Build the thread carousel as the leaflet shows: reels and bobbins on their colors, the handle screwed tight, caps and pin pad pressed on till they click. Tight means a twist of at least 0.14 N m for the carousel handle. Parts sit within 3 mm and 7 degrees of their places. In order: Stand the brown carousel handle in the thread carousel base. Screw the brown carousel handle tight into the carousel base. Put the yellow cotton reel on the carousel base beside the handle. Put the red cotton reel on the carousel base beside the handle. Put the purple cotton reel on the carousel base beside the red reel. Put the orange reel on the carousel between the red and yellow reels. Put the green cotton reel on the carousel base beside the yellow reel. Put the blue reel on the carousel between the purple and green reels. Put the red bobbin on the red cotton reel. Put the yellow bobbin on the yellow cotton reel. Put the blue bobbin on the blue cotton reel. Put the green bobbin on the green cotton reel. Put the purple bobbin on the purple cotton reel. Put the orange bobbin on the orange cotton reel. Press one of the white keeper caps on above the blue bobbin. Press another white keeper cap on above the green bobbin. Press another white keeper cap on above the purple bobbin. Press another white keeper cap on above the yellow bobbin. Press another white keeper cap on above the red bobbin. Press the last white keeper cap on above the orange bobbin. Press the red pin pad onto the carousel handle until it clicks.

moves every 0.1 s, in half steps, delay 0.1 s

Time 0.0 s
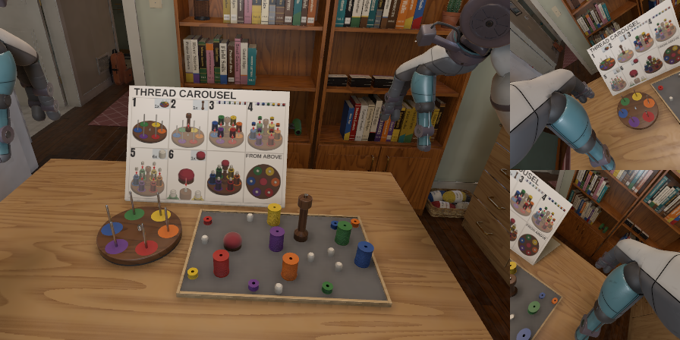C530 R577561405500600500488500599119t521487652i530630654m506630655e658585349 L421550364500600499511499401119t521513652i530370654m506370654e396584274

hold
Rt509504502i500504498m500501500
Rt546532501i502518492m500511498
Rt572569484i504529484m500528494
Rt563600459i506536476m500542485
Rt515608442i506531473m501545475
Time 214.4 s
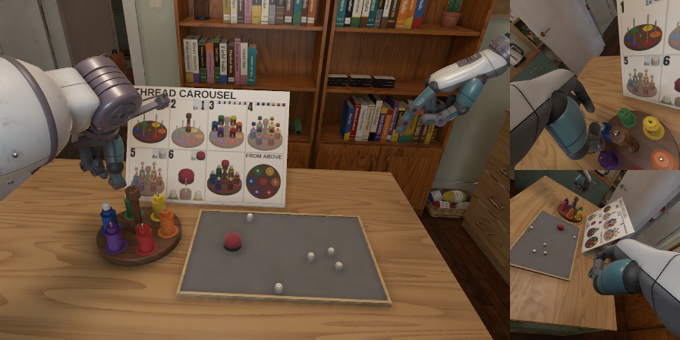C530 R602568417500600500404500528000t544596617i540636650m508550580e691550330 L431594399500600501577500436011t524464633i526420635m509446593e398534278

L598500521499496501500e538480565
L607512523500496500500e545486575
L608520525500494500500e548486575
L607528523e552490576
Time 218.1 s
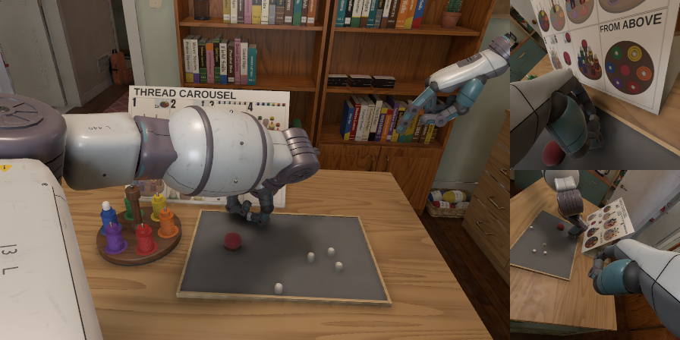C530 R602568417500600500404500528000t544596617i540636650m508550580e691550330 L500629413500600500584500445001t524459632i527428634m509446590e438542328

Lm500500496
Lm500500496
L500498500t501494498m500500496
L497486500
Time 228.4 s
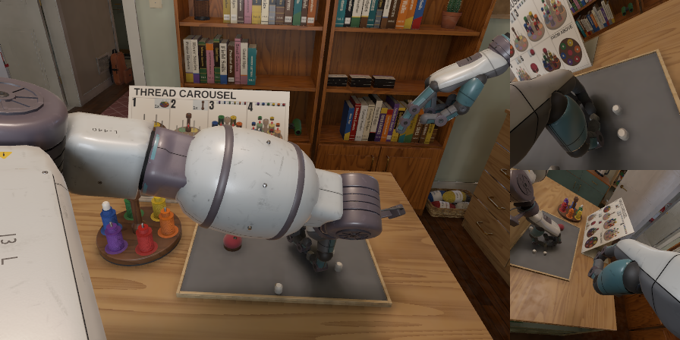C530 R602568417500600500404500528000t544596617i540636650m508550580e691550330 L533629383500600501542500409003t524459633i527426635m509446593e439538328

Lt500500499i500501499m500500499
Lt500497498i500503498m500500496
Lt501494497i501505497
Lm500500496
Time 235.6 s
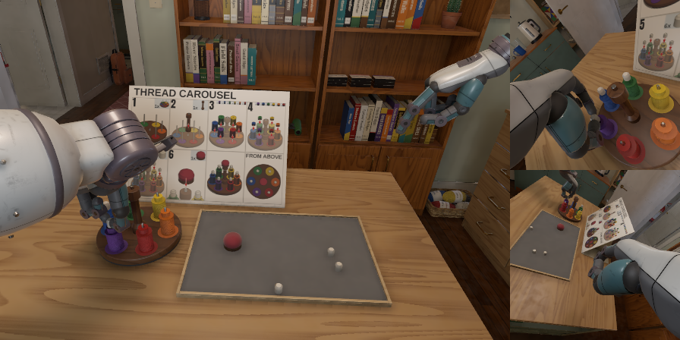C530 R602568417500600500404500528000t544596617i540636650m508550580e691550330 L431611383500600500588500452004t524460633i527426636m509444578e394541272

Lt500503499i500497499
Lt500507500i499492499m500501504
Lm500502509
Lt500503500i499496500m500502509
L501498499t500499500m500501509
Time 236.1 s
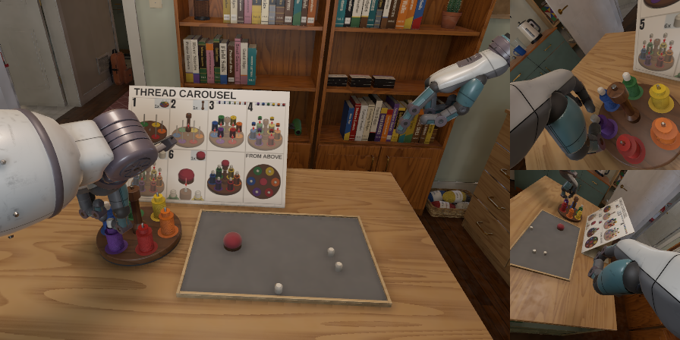C530 R602568417500600500404500528000t544596617i540636650m508550580e691550330 L431611383500600500588500452013t524466633i527419635m509446586e394541272

L501488499m500500506
L503474500
L508466500m500499502
L520468497500498500500
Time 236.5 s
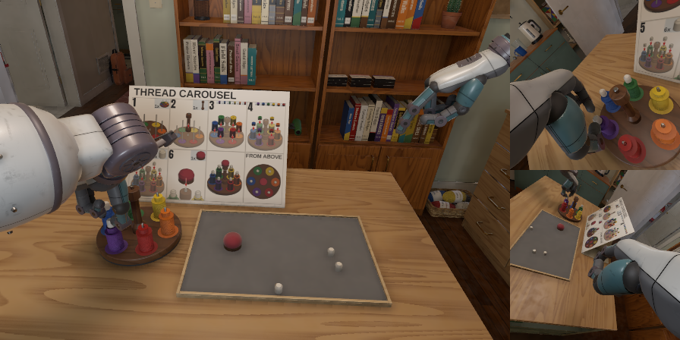C530 R602568417500600500404500528000t544596617i540636650m508550580e691550330 L431608383500600500588500452011t524464633i526419635m509446592e394540272

L541474489e507484512
L560482482500496500500e514480524
L581488478500496500500e518478533
L595496474497494500500e524480547
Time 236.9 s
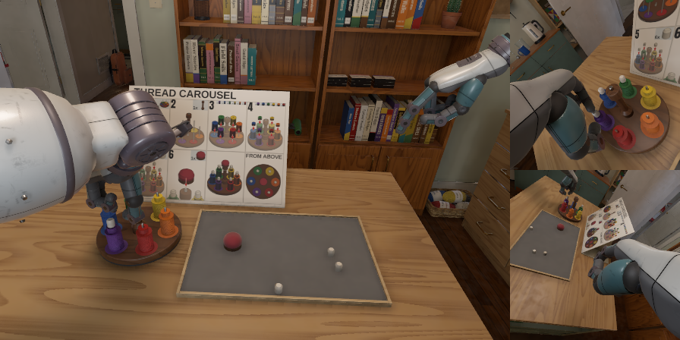C530 R602568417500600500404500528000t544596617i540636650m508550580e691550330 L443603379500600501589500454011t524464633i526419635m509445592e396536276

L605502473497494500500e530478556
L608506472e536478561
L608508472500496500500e540482565
L608510472499494499500e546482571
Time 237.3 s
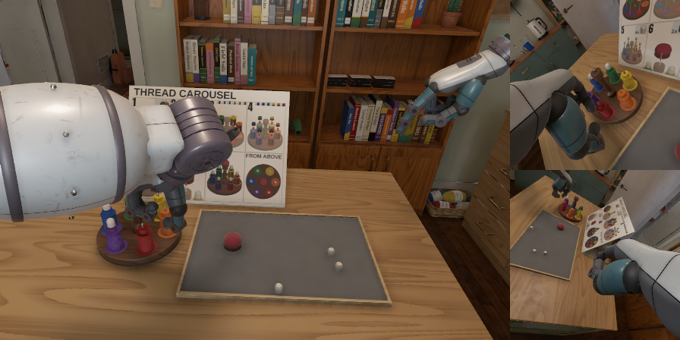C530 R602568417500600500404500528000t544596617i540636650m508550580e691550330 L465603374500600501591501458011t524464633i526419635m509445592e403532288

L607514471499494499500
L608518472497494500500
L607520474499494499500e565492580
L607520474499494499500e565492577
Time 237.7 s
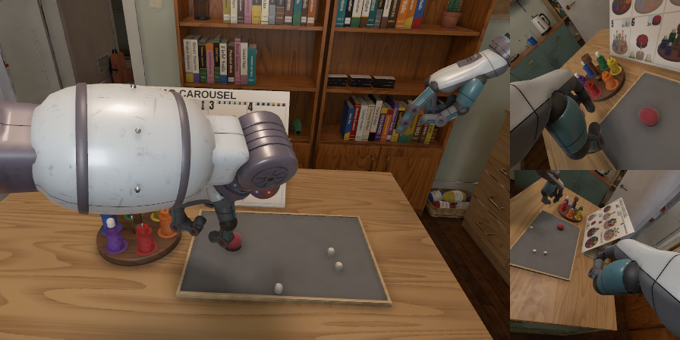C530 R602568417500600500404500528000t544596617i540636650m508550580e691550330 L487607368500600501592501462011t524464633i526419635m509445592e414530303

L605522473e576474574
L602526473499496499500e586466572
L590530477499496499500e580478564
L576532481499496499500e564500555
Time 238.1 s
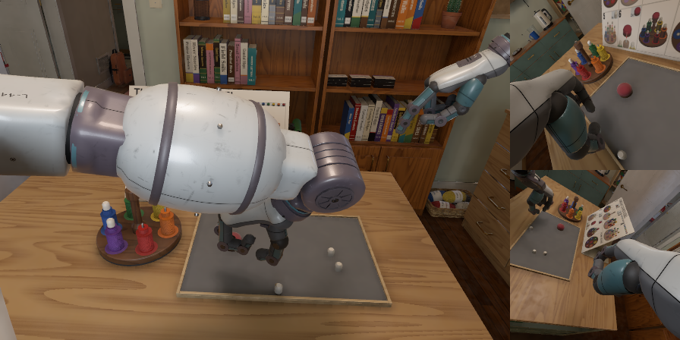C530 R602568417500600500404500528000t544596617i540636650m508550580e691550330 L507612363500600501594501465011t524464633i526419635m509445592e431525318

L553536484499496499500e555494541
L535534489e548484528
L518532495e529488516
L507526498
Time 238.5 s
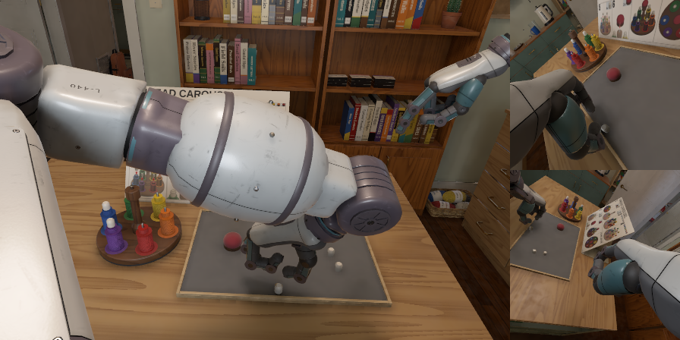C530 R602568417500600500404500528000t544596617i540636650m508550580e691550330 L516619360500600501594501467011t524464633i526419635m509445592e440524325

L500516500
hold
hold
hold
